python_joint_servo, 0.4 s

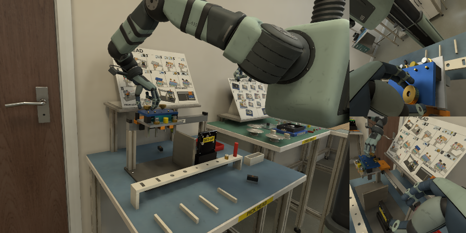R joints 141 73 63 129 45 -28 -31, 378 -147 398, -29 49 -82, 87 50 -1, 35, tips 12 15 104, 20 63 105, 5 64 105, -9 34 55. L joints 124 24 -1 69 -46 -86 -109, 478 283 278, -2 0 -100, 74 67 -1, 36, tips 12 -15 104, 20 -63 105, 5 -64 104, -9 -34 51. Torso joints 781. Base. Camera -170 629 401, 79 -58 -21, -58 -81 5
right.servo_j([2.454, 1.281, 1.106, 2.259, 0.782, -0.488, -0.550])
right.gripper.move(0.035)
right.move_thumb(0.012, 0.015, 0.104)
right.move_index(0.020, 0.063, 0.105)
right.move_middle(0.005, 0.064, 0.105)
right.move_ring(-0.009, 0.034, 0.055)
left.servo_j([2.170, 0.414, -0.019, 1.205, -0.804, -1.508, -1.905])
left.gripper.move(0.036)
left.move_thumb(0.012, -0.015, 0.104)
left.move_index(0.020, -0.063, 0.105)
left.move_middle(0.005, -0.064, 0.104)
left.move_ring(-0.009, -0.034, 0.051)
torso.move(0.781)
base.move(0.000, 0.000, 0.000)

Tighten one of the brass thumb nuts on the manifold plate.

right.servo_j([2.454, 1.280, 1.106, 2.258, 0.782, -0.488, -0.550])
right.gripper.move(0.036)
right.move_thumb(0.013, 0.015, 0.104)
right.move_ring(-0.009, 0.034, 0.054)
left.servo_j([2.426, 0.506, -0.169, 1.580, -0.589, -0.946, -1.529])
left.gripper.move(0.035)
left.move_thumb(0.012, -0.016, 0.104)
left.move_middle(0.005, -0.063, 0.105)
left.move_ring(-0.009, -0.034, 0.054)
